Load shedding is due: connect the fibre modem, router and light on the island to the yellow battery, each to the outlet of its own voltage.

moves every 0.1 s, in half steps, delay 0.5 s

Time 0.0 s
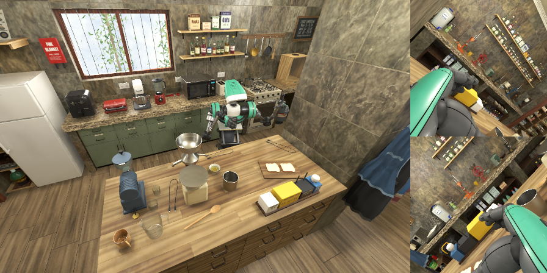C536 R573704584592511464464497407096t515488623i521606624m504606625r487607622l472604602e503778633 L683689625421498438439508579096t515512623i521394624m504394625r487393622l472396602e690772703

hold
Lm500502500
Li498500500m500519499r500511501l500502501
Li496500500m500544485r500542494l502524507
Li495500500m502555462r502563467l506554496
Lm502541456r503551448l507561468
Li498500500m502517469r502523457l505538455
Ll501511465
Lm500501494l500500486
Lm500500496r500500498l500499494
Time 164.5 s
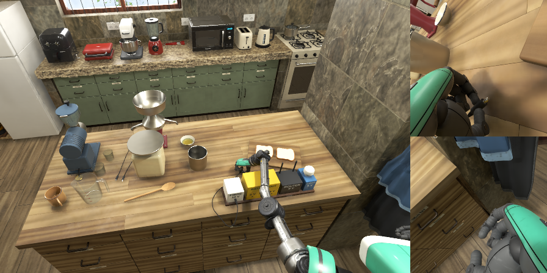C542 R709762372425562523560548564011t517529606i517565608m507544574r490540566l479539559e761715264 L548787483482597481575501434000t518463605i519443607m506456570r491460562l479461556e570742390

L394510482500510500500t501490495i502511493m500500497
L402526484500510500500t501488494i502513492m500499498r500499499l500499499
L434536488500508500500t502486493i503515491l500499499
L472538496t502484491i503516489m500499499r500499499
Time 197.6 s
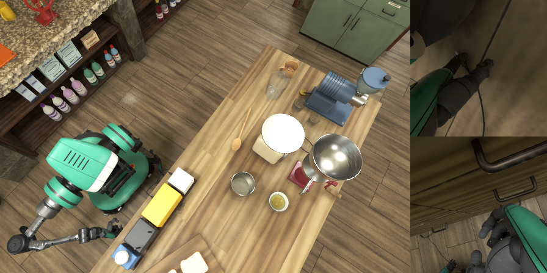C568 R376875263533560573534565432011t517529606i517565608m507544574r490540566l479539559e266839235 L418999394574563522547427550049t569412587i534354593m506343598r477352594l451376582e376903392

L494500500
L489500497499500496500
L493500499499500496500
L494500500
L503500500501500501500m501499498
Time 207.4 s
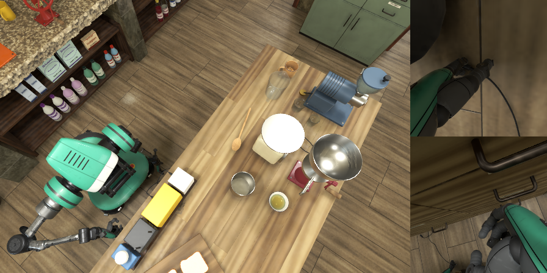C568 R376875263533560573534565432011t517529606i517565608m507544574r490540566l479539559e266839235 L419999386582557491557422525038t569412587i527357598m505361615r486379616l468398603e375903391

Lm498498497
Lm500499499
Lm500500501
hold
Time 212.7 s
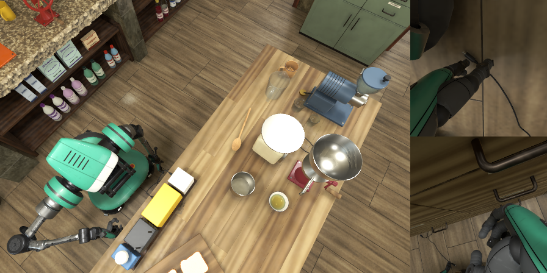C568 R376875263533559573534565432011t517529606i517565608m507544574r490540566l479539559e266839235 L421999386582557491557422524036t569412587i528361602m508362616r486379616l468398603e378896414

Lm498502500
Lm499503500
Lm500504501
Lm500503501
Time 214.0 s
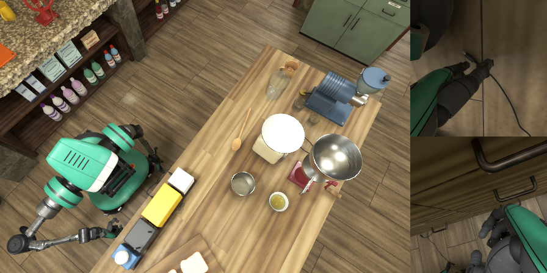C568 R376875263533560573534565432011t517529606i517565608m507544574r490540566l479539559e266839235 L421999386582557491557422524028t569412587i525363605m504375621r487387620l468398603e377896414

L490524484510532504500
L490522484508530503500
L493518487508526503500
L492514489506520503500
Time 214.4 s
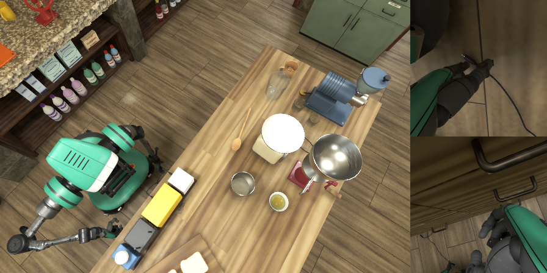C568 R376875263533560573534565432011t517529606i517565608m507544574r490540566l479539559e266839235 L420999383579558481561422511028t569412587i525363605m504375621r487387620l468398603e382897411

L500508494504514501500
L497506497
hold
hold
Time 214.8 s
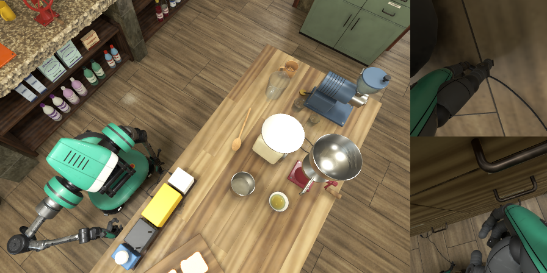C568 R376875263533560573534565432011t517529606i517565608m507544574r490540566l479539559e266839235 L418999380573561469563422495028t569412587i525363605m504375621r487387620l468398603e386899404

hold
L499502499
L500506497501502501500
L500508494504504501500
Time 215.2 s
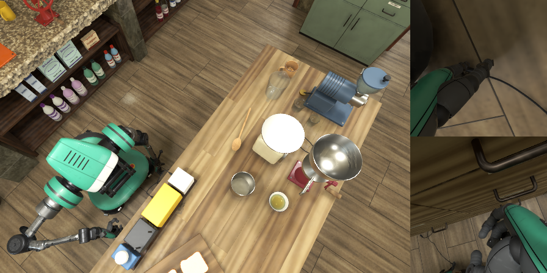C568 R376875263533560573534565432011t517529606i517565608m507544574r490540566l479539559e266839235 L418999379570563465563423488028t569412587i525363605m504375621r487387620l468398603e387900402

L504508496
L503508497503502500500
L500506497
L500504500
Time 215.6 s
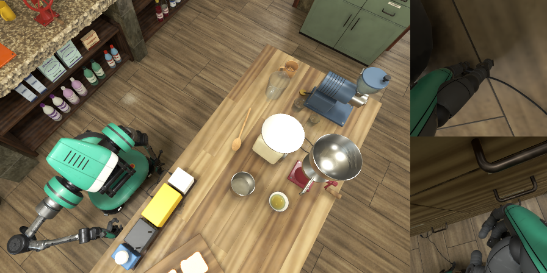C568 R376875263533560573534565432011t517529606i517565608m507544574r490540566l479539559e266839235 L417999378569563465563424487028t569412587i525363605m504375621r487387620l468398603e386900400

hold
L500502503
hold
hold
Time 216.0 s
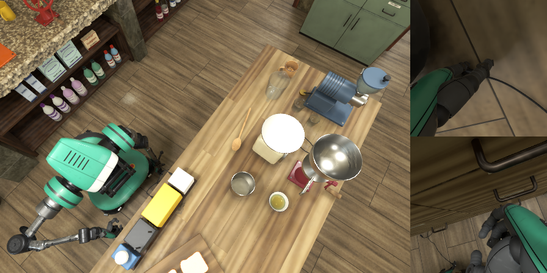C568 R376875263533560573534565432011t517529606i517565608m507544574r490540566l479539559e266839235 L418999377569564465563424484028t569412587i525363605m504375621r487387620l468398603e387901396

L500500500
hold
hold
hold
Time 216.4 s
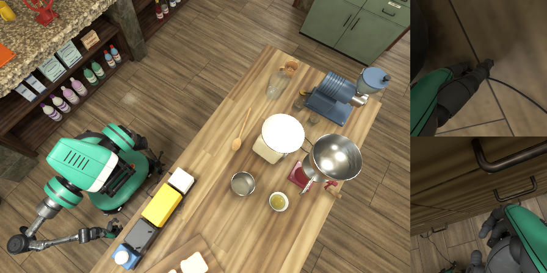C568 R376875263533560573534565432011t517529606i517565608m507544574r490540566l479539559e266839235 L418999378568564465563424485028t569412587i525363605m504375621r487387620l468398603e385902394

hold
hold
hold
hold
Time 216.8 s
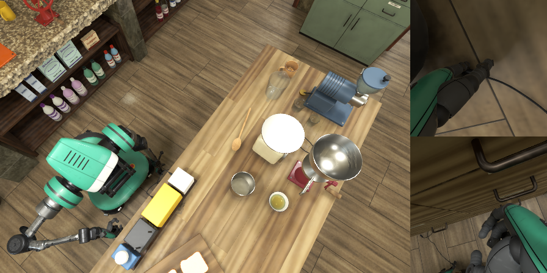C568 R376875263533560573534565432011t517529606i517565608m507544574r490540566l479539559e266839235 L418999377568564465563424484028t569412587i525363605m504375621r487387620l468398603e385902394

hold
hold
hold
hold
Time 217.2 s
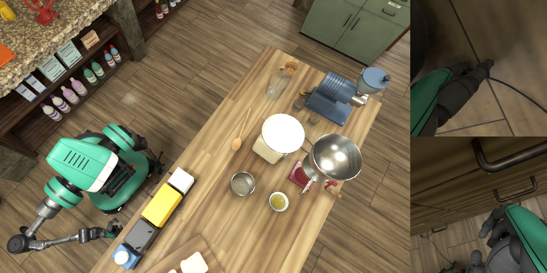C568 R376875263533560573534565432011t517529606i517565608m507544574r490540566l479539559e266839235 L418999377568564465563424484028t569412587i525363605m504375621r487387620l468398603e385902394

hold
hold
hold
hold
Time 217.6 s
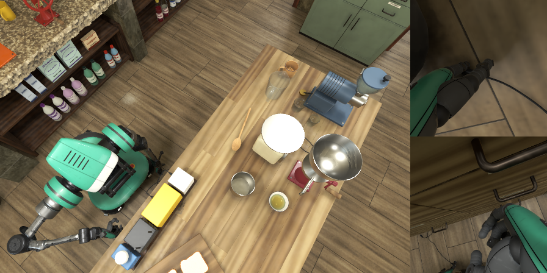C568 R376875263533560573534565432011t517529606i517565608m507544574r490540566l479539559e266839235 L418999377568564465563424484028t569412587i525363605m504375621r487387620l468398603e385902394

hold
hold
Lt503504502i500500499
Lt511529515i499502501m500499498r500498499
Lt500566529i497503501m500496493r500493495l501494496
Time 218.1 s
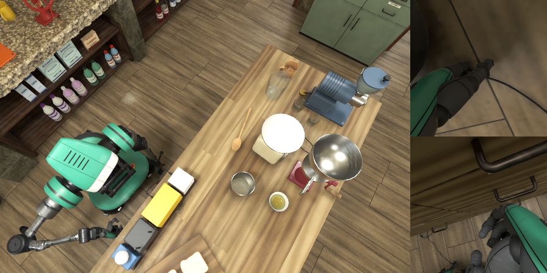C568 R376875263533560573534565432011t517529606i517565608m507544574r490540566l479539559e266839235 L418999378568564465563424484028t569412587i525363605m504375621r487387620l468398603e385902394

Lt469595527i497502499m500494491r500490492l501486490
Lt439590509i497506501m500497492r501488490l502483486
Lt449561493i497504499m501499494r500489489l501483484
Lt470531486m501497494r500492492
Lt491512491m502496495l500493493
Lt496505496i497500499m502495495
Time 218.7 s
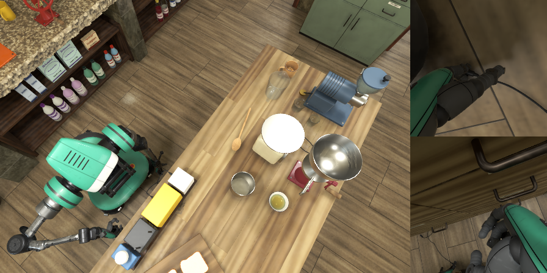C568 R376875263533560573534565432011t517529606i517565608m507544574r490540566l479539559e266839235 L418999378568564465563424484070t575456610i524367608m503374618r487383617l469395602e385902394

hold
Lt498500498m503496497l500499499
Lt499500499i496501501
Lm503497499
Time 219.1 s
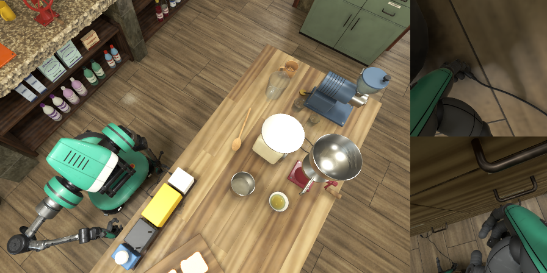C568 R376875263533560573534565432011t517529606i517565608m507544574r490540566l479539559e266839235 L418999377568564465563424484096t517535609i523370607m503372609r487370605l469376585e385902393

hold
Lm504497500
L500500500500500500500i495501501
L500500500501500499500m505497500
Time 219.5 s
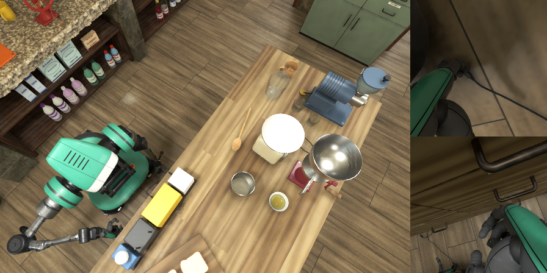C568 R376875263533560573534565432011t517529606i517565608m507544574r490540566l479539559e266839235 L418999377568564465563424485096t515536607i523370606m503370606r487369604l469375583e385902393

L500500497503500497500
L500500497504500496500i495500499m506496499
L500498497504500493500m507495499
L500498497504500493500
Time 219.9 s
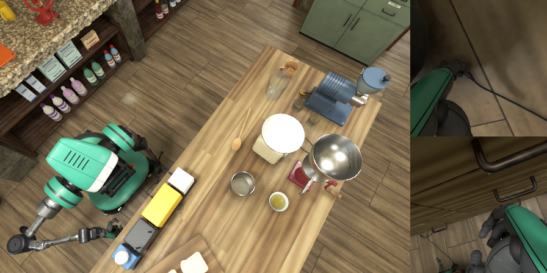C568 R376875263534559573534565432011t517529606i517565608m507544574r490540566l479539559e266839235 L418999378568564465564424485096t515536606i522370607m502370607r487369604l469375583e386902393

L500498497504500493500i494499499
L500498497504500493500m509494498
L500498497
L500498497503502494500m510494498
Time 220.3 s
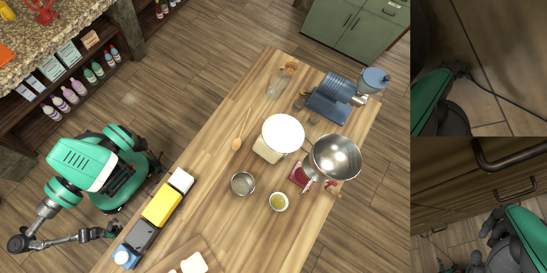C568 R376875262534559573534565432011t517529606i517565608m507544574r490540566l479539559e266839235 L417999377569565467563425483096t515536606i522371607m501371608r487369604l469375583e386902391

L500498497503502492500
L500500500500500500500i494498498m511493497e500500500
Li494497498
Li495494496m511490495
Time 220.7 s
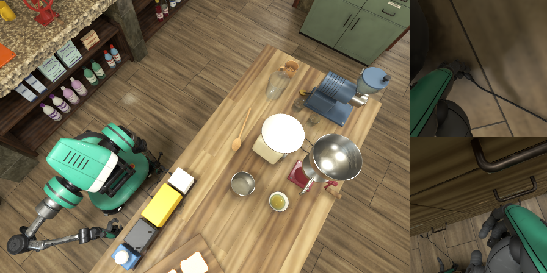C568 R376875262534559573534565432011t517529606i517565608m507544574r490540566l479539559e266839235 L417999377570565469562424481096t515536606i522371608m502371609r487369604l469375583e385903389

Li494495497m511492496
Li494495496m511492495
Li494494496m512491495
hold
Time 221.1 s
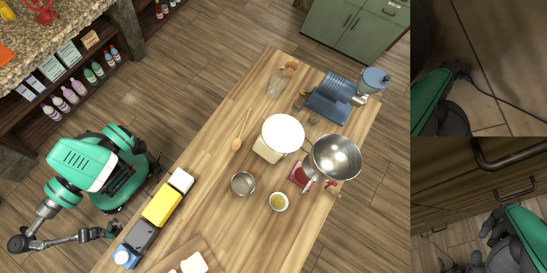C568 R376875262534559573534565432011t517529606i517565608m507544574r490540566l479539559e266839235 L417999377568567470565426481096t515536606i521373609m502372610r487369604l469375583e387903385

Li494494495m512491494
L500496497i494493495
L504492496m513491494e495498544
L497490497i493493495e504494561
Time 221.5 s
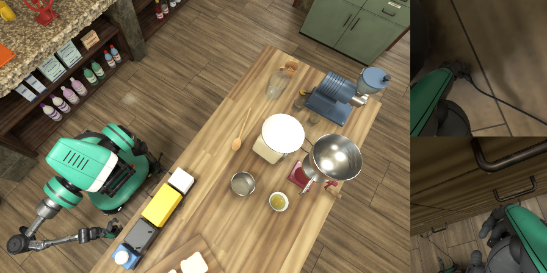C568 R376875262534559573534565432011t517529606i517565608m507544574r490540566l479539559e266839235 L417999377568567470564426481096t515536606i521372608m503371609r487369604l469375583e387903385

L492488500m514494496e508492571
L486484503e511490568
L490480501i491498497m513497498
L494478500i490501499m512501500
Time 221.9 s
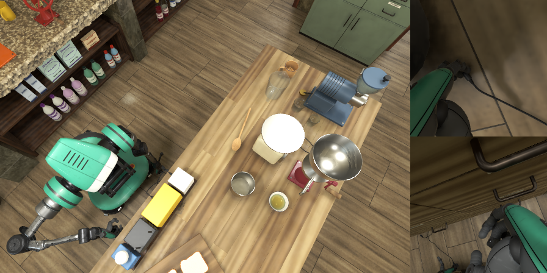C568 R376875262534559573534565432011t517529606i517565608m507544574r490540566l479539559e266839235 L418999377568567470565426481096t515536606i522371608m503369608r487369604l469375583e387902384

L499478499i489503500m512503501
L500480500i488504501m511505502
L499488501i488504502m511505502
Li487504502m511505502
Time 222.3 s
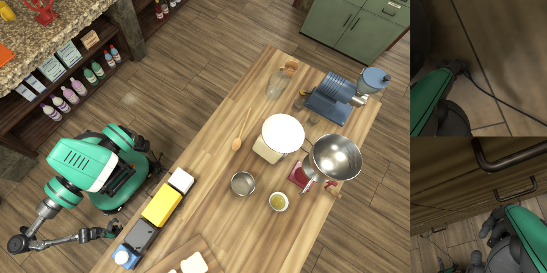C568 R376875263533559573534565432011t517529606i517565608m507544574r490540566l479539559e266839235 L417999377569566470563425481096t515536606i525364603m505362604r487369604l469375583e391901395

Li487504502m511505502
Li486504501
L500500500m511504501
Li485503500
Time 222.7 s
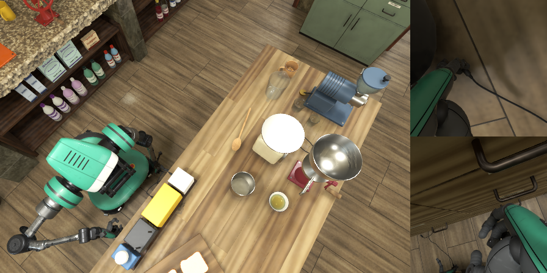C568 R376875263534560573534564432011t517529606i517565608m507544574r490540566l479539559e266839236 L417999377570565469562424481096t515536606i524368605m504366606r487369604l469375583e394898402

Li485502499
Lm511502500
Li484501498
hold
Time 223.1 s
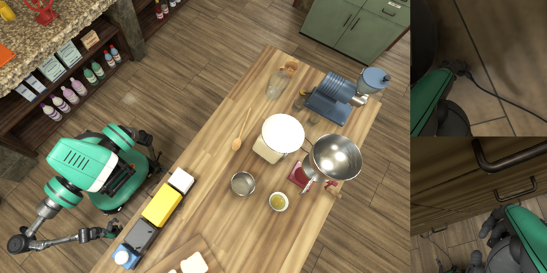C568 R376875263534560573534564432011t517529606i517565608m507544574r490540566l479539559e266839235 L417999377570565469562424481096t515536606i524370607m504369608r487369604l469375583e394898402

L501498501
L510486502501504499500i484501499
L521470504503508497500
L534454509504514493500
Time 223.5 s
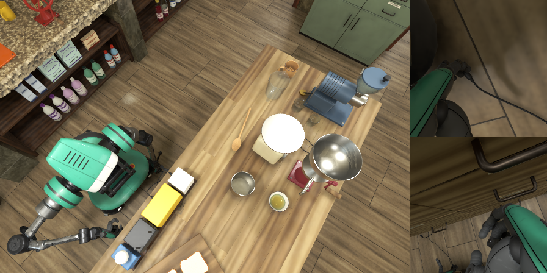C568 R376875263533560573534564432011t517529606i517565608m507544574r490540566l479539559e266839235 L417999377570565469562424481096t515536606i523371607m503370608r487369604l469375583e394898402

L544440510504518490500i484502498m513502500e565456543
L549434510506522489500e587446526
L551432512506522489500m513502501e599442507
L549434516507520487500e595440494
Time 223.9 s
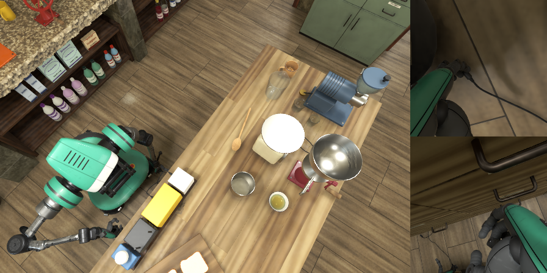C568 R376875263533560573534565432011t517529606i517565608m507544574r490540566l479539559e266839235 L418999377570564468561424479096t515536606i522370607m503370608r487369604l469375583e398896405

L551434520507520487500i485501498m514502501e581440494
L552432519509520489500e561440505
L552432516507520487500i485501498m515502500e542440520
L551432515506522489500e529442530
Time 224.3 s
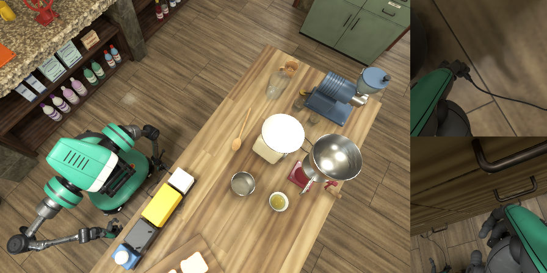C568 R376875263534560573534564432011t517529606i517565608m507544574r490540566l479539559e266839235 L427999379569561461552421468096t515536606i521371607m503370608r487369604l469375583e414886411

L548436515506522489500e521444533
L538448510504516490500m516503500e514456526
L525466506503512492500
L514482503
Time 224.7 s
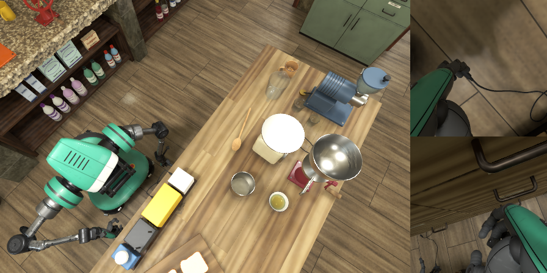C568 R376875263533559573534565432011t517529606i517565608m507544574r490540566l479539559e266839235 L437999382568558455541419457096t515536606i521371607m502369608r487369604l469375583e428873412

Lm517502500
Li484501499
hold
hold
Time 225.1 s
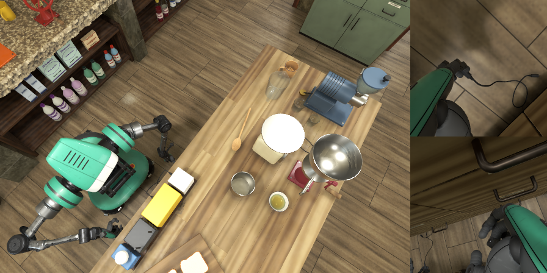C568 R376875263533560573534565432011t517529606i517565608m507544574r490540566l479539559e266839235 L445989384565555448529419449096t515536606i521370607m502370608r487369604l469375583e431864418

Lm518503500
R500496500 L501496499
R499486501e499484501 L503488497e489490511
R499474501499500499500e496462501 L503476497i484503498m519503499e486478508
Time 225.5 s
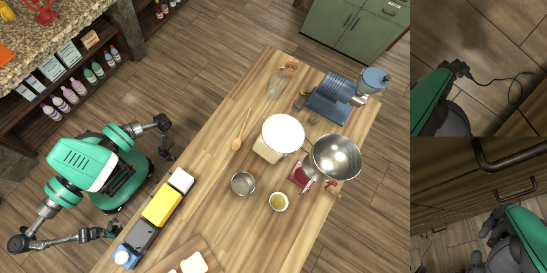C568 R376875263533560573534565432011t517529606i517565608m507544574r490540566l479539559e266839235 L447988384565555447527419449096t515536606i522370607m503369608r487369604l469375583e431863418

R499462501e494426503 L501464499499500499500m519504499e497462489
R499454501e496394501 L500456497i483503498e512450466
R499446499e497366503 L501448499e520440452
R499444499499500499500e501352507 L501444501m519503500e523434444
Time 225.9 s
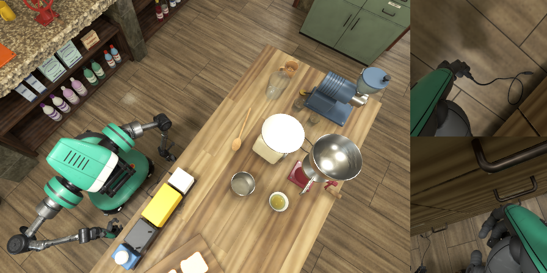C568 R376874263533559573534565432011t517529606i517565608m507544574r490540566l479539559e266838235 L447987384565555447527419449096t515536606i522369607m503369608r487369604l469375583e431862419

R500450500e506364509 L504448501i483502499e513440448
R499456499e508382509 L510448496500500497500m520503500e502444462
R500454500e510398507 L516436490497500494500i482502499m520503500e496438482
R500452500e510408507 L521426485496500493500i482503499e494432497
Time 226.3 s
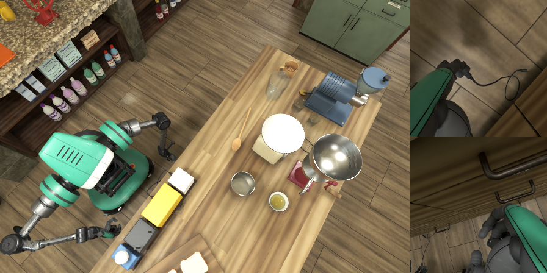C568 R376866263534560573535564431011t517529606i517565608m507544574r490540566l479539559e265817236 L447979383565554447526418449096t515536606i522370606m503370608r487369604l469375583e432852414

R500458500e510418507 L520428483494500494500e493434501
R497460500e508426506 L520428483494500494500e493436504
R499460499e508430506 L520430486494500494500m521503499e491438506
R500458500e508430506 L520428486496498493500e490436507
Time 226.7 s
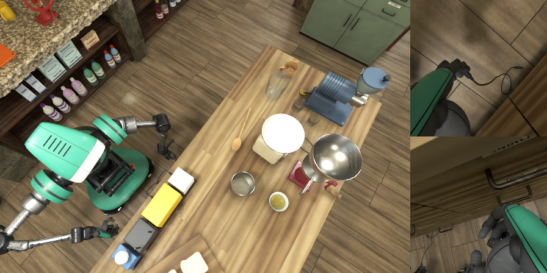C568 R376856263534560572535563431011t517529606i517565608m507544574r490540566l479539559e267791238 L449967383566552446525417450096t515536606i522370607m503370608r487369604l469375583e433839406

R500458500e510432507 L519426485496500493500e491436506
R500458500e508436506 L517430486494500494500i481503499m522503499e491440506
R500460500e508440506 L516432487494500494500e491442506
R500460500e507444507 L516432487496500496500e491442506
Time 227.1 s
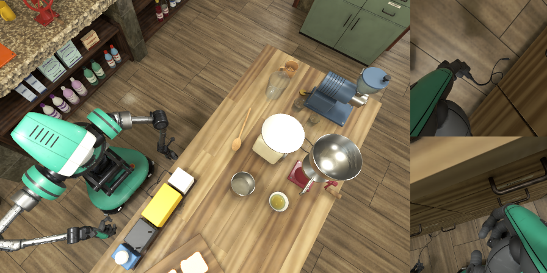C568 R376845263534560573535563431011t517529606i517565608m507544574r490540566l479539559e268775239 L454949379569546444520414454096t515536606i522370607m503370608r487369604l469375583e432825407

R499462499e506446506 L516434487497500494500e490444504
R499458499501500501500e506444506 L514430489497500494500i481504498e491442506
R500460500e507446507 L514432489494500494500e491442506
R500462500e506450506 L514434489494500494500e493444504
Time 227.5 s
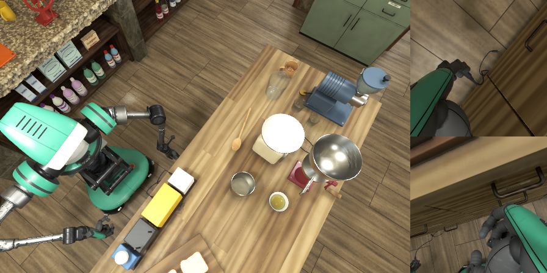C568 R376838263534560573535563431011t517529606i517565608m507544574r490540566l479539559e270762240 L457936376570541442517411457096t515536606i522370607m503370608r487369604l469375583e430812409

R500464500e506452506 L511438492496500496500e491448506
R500466500e507454504 L510442493499500496500e490450501
R500474500e510456504 L507456496499500496500i480503499e490462496
R500486500e507472501 L504474496e493478496
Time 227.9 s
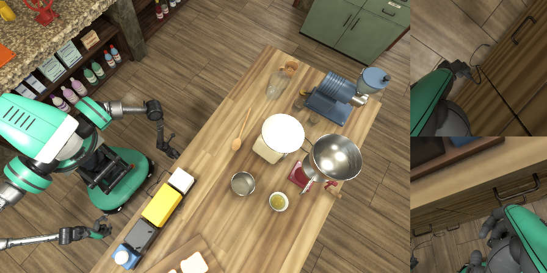C568 R376829263534560573535564432011t517529606i517565608m507544574r490540566l479539559e272750242 L461921373572537441513410459096t515536606i522370607m503370608r487369604l469375583e428799410

R499498499501502501500
L501498499
R501498499 Li480504498
hold
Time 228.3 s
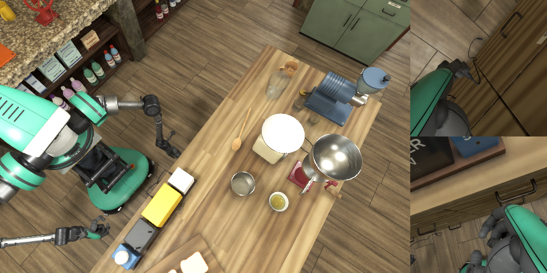C568 R376822263534559573535564432011t517529606i517565608m507544574r490540566l479539559e273740243 L463908372573533440510408462096t515536606i522370607m503370608r487369604l469375583e426789410

hold
hold
hold
Li479504499
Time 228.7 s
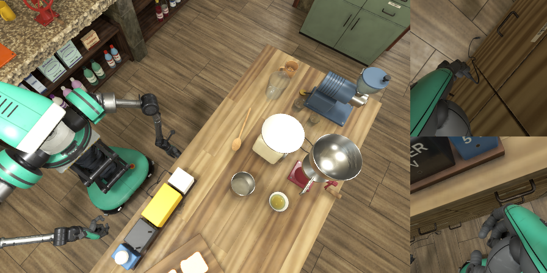C568 R376822262534559573534565432011t517529606i517565608m507544574r490540566l479539559e274740243 L463907371573533440510408462096t515536606i522370607m503369608r487369604l469375583e426789410

L499498496499502501500
L493500490499506501500
L486504480499510501500i479504498
L478508466499516504500e496510504
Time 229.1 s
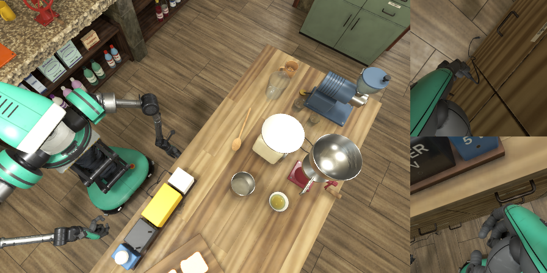C568 R376821263534559573534565432011t517529606i517565608m507544574r490540566l479539559e274739243 L463907371573532440510408462096t515536606i522370607m503370608r487369604l469375583e426789410

L472508454497524506500e493514510
L464508449497530506500e490516513
L460506442497536503500e489518511
L453504434496542501500i478505498e487522513
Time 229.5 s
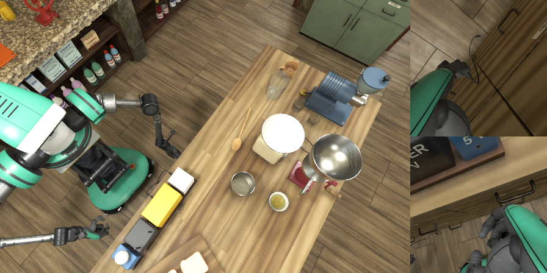C568 R376821263534559573534565432011t517529606i517565608m507544574r490540566l479539559e274739243 L461907368570533436509408462096t515536606i522370607m503370608r487369604l469375583e425789410

L450502432494548500500m522503498e486524517
L447498432494552497500e484524518
L447494434496556493500e481524521
L448490442497560489500i478504499m522503499e479524524
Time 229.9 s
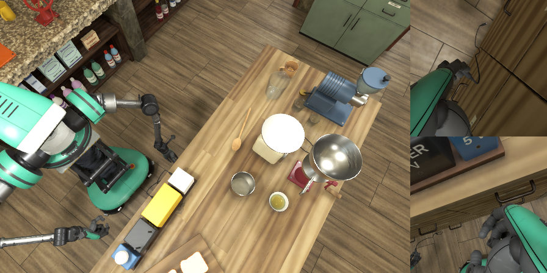C568 R376821263534559573534565432011t517529606i517565608m507544574r490540566l479539559e274739243 L453909356553533422503407462096t515536606i522370607m503370608r487369604l469375583e424793412

L454488453499562484500e477524525
L459488464499564479500e476522527
L465488478500566475500e473522529
L473492495505566470500e471520534
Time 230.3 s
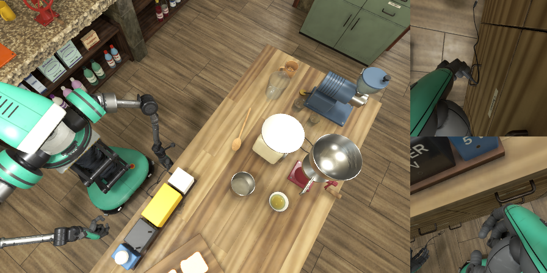C568 R376821263534559573534565432011t517529606i517565608m507544574r490540566l479539559e274740243 L442909343525531408489407466096t515536606i522371607m503370608r487369604l469375583e420798415

L483498514509566466500
L491502528512566463500e471514534
L504504547516568459500e473510532
L514508562520570458500e471508534
